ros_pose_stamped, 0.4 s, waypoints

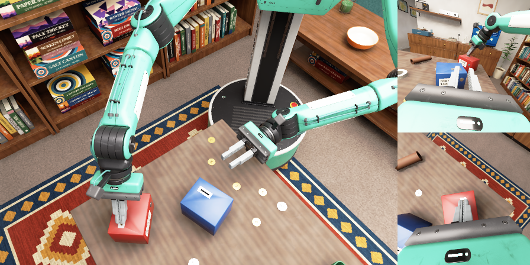R 895 -403 104, 50 3 -87, 9 -100 1, 1. L 708 -154 131, 70 -71 1, -71 -70 1, 22. Camera 1099 -178 822, -56 -9 -83, -15 99 0
right_pose: {position: {x: 0.8948, y: -0.4028, z: 0.1043}, orientation: {x: -0.965, y: -0.045, z: -0.258, w: 0.005}}
right_gripper: {position: 0.0009}
left_pose: {position: {x: 0.7077, y: -0.1542, z: 0.1305}, orientation: {x: 0.651, y: -0.269, z: 0.654, w: 0.276}}
left_gripper: {position: 0.0219}

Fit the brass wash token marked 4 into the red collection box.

right_pose: {position: {x: 0.8956, y: -0.4026, z: 0.1031}, orientation: {x: -0.965, y: -0.044, z: -0.258, w: 0.008}}
right_gripper: {position: 0.0149}
left_pose: {position: {x: 0.7075, y: -0.1542, z: 0.1307}, orientation: {x: 0.651, y: -0.270, z: 0.653, w: 0.275}}
